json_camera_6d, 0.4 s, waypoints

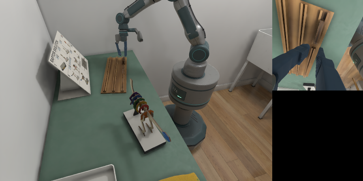R -89 -274 1160, 2 92 39, 100 -3 3, 23. Camera 649, 0 -75 -66
{"arm": {"position": [-0.089, -0.274, 1.160], "rotation": [-0.043, -0.390, 0.920, 0.999, -0.034, 0.033], "gripper": 0.023}}

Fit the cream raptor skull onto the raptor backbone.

{"arm": {"position": [-0.091, -0.272, 1.172], "rotation": [-0.040, -0.398, 0.916, 0.999, -0.029, 0.031], "gripper": 0.023}}
